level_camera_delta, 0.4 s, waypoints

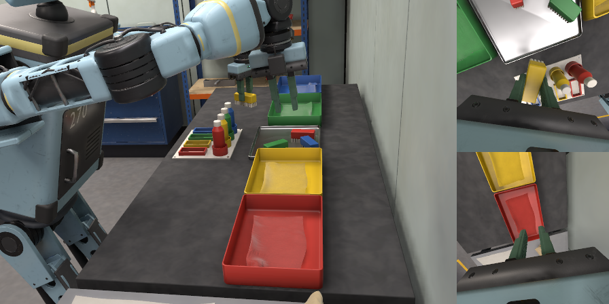R 97 299 922, 13 99 -3, 98 -13 -17, 24. L 23 451 1527, 0 100 2, -69 1 -72, 29. Base. Camera 618, -3 39 92, 100 8 0

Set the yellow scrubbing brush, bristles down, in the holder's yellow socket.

R500500500 L396494467500446499494 B500500500
